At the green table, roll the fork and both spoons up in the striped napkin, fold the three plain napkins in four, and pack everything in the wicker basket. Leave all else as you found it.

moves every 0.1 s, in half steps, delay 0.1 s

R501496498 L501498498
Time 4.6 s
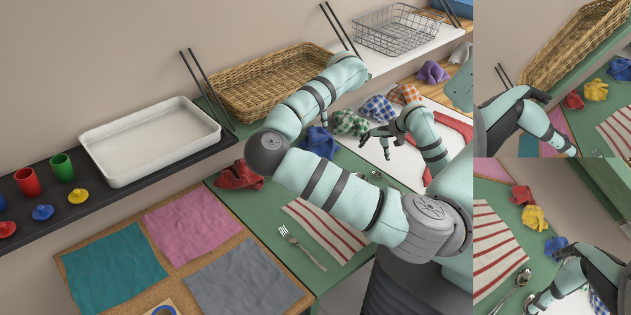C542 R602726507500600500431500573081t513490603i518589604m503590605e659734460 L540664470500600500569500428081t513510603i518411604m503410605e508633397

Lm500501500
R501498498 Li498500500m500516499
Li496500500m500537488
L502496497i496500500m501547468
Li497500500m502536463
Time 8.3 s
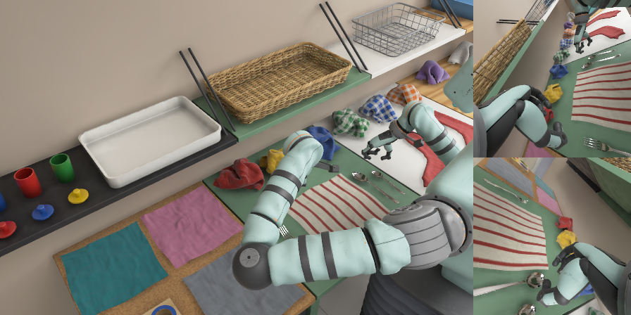C542 R604735506500600500400500505018t514518590i514560591m505537562e677730470 L535704449500600500482501402018t514482591i514440591m505463563e501681362

R504514498500470500500 L499554480499530502500e518544473
R504516498500472500500 L499556480499530502500e518544476
R503516495500472500500 L502558479500530500500
R503516495500470500500e496498509 L502562479500530500500
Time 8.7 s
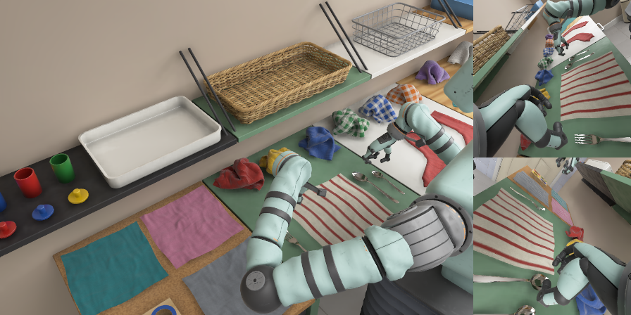C542 R605739505500600500401500485018t514518590i514560591m505537562e678729472 L535715446500600500463500407018t514482591i514440591m505463563e504688358

R503518495500470500500e494498508 L500562481500530500500
R503520495500470500500e494496508 L500564481500528500500
R502522497500470500500 L500566481499528502500
R502522497500472500500 L501568484499530502500
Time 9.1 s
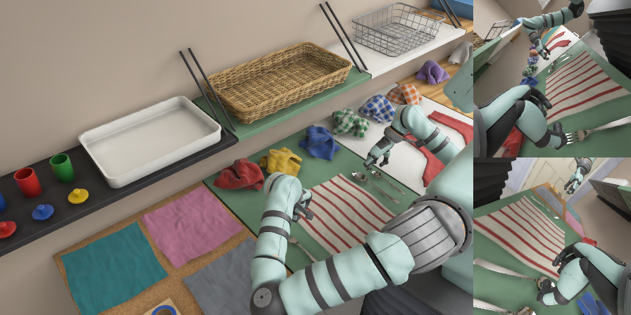C542 R605744505500600500408500460018t514518590i514560591m505537562e677728474 L535732441500600500441500420018t514482591i514440591m505463563e510697352

R504522498500472500500 L501568484502530501500
R504520498500472500500 L503564485502528501500
R503520495500476500500 L502558487499524502500
R502514497500482500500 L502544489500518500500
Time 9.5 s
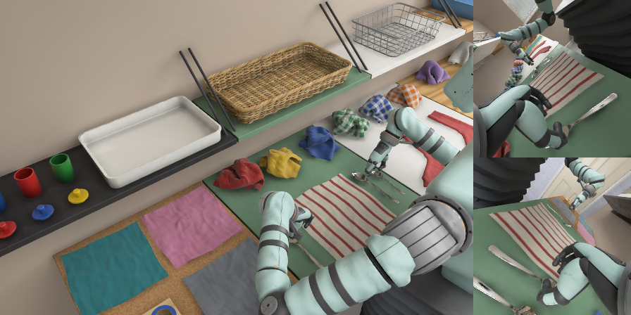C542 R606750504500600500419500442018t514518590i514560591m505537562e677728477 L535747438500600500425500434018t514482591i514440591m505463563e514703352

R502508497500488500500e489502502 L503526492500512500500
R501502498500494500500 L502512497499506502500
R501498498
hold
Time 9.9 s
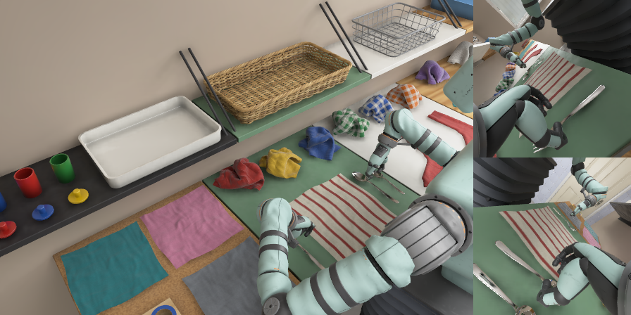C542 R606751504500600500422500437018t514518590i514560591m505537562e676728477 L535751437500600500421500438018t514482591i514440591m505463563e515705353

R501498498
hold
L501498498
R501496498
R502494497 L502496497
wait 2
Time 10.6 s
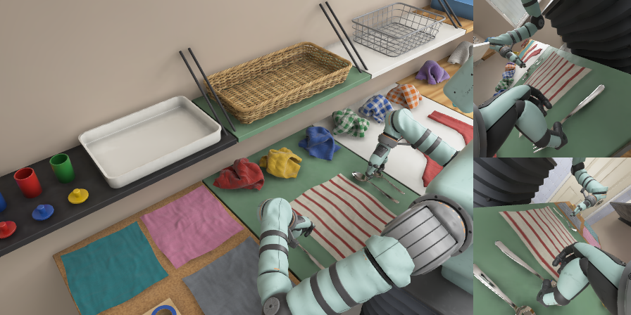C542 R606751504500600500422500437018t514518590i514560591m505537562e676728477 L535751437500600500421500438018t514482591i514440591m505463563e515705353

hold
R501502498 L503500499
R501506496500498500500 L507506497
R500512493 L508512496
R499518490500498500500 L511518495e516518498
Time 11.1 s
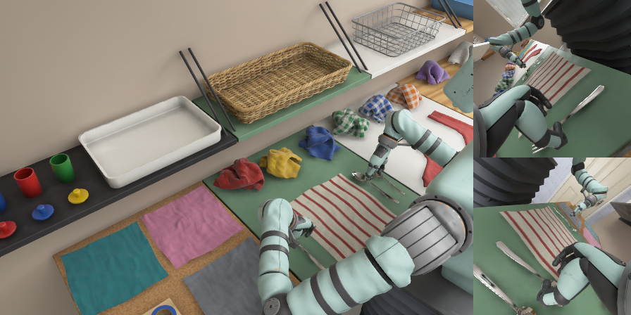C542 R606752503500600500422500437018t514518590i514560591m505537562e676728476 L536752437500600500421500438018t514482591i514440591m505463563e515705352

R500522493 L508522496
R501522496 L505522496
R501522498 L502522497
R501522498 L503520499
